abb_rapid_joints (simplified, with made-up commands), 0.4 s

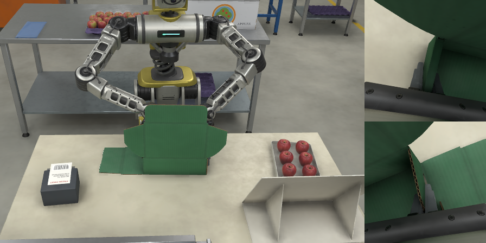R joints 67 31 -95 92 46 -72 87, 501 -133 19, 37 -10 -92, -26 -97 0, 2. L joints 86 21 -119 81 71 -51 67, 532 102 22, 31 -1 -95, -9 -100 -2, 10. Torso joints 423. Base. Camera 1730 -169 1062, -81 12 -57, 12 99 3
T_ROB_R: MoveAbsJ [67.4,30.5,-95.1,92.5,46.1,-72.5,87.0], v10, fine, tool0;
T_ROB_R: g_MoveTo 2.5;
T_ROB_L: MoveAbsJ [86.1,20.7,-119.4,81.3,71.2,-51.4,67.1], v10, fine, tool0;
T_ROB_L: g_MoveTo 10.3;
Set_torso [423.0];
Set_base [0.0,0.0,0.0];

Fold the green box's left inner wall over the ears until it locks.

T_ROB_R: MoveAbsJ [67.2,30.2,-95.3,92.2,45.7,-72.4,87.3], v10, fine, tool0;
T_ROB_R: g_MoveTo 0.0;
T_ROB_L: MoveAbsJ [84.4,18.4,-121.0,79.2,68.1,-52.0,69.8], v30, fine, tool0;
T_ROB_L: g_MoveTo 8.7;
Set_torso [421.5];
Set_base [0.1,-0.1,0.0];
